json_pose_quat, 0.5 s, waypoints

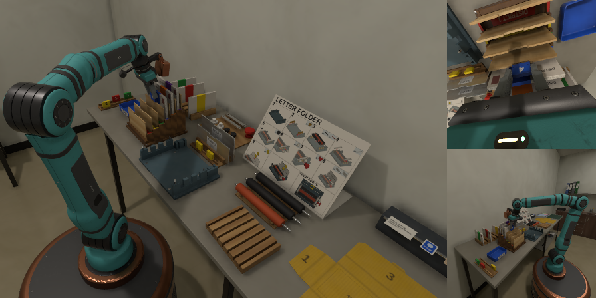R 468 257 191, 25 -2 -97, 8 100 0, 39. Camera -162 -809 802, 58 56 -59, 72 -69 6
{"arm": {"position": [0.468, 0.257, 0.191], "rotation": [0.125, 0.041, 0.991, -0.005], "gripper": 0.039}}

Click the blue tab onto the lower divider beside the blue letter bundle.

{"arm": {"position": [0.468, 0.256, 0.180], "rotation": [0.125, 0.041, 0.991, -0.006], "gripper": 0.029}}
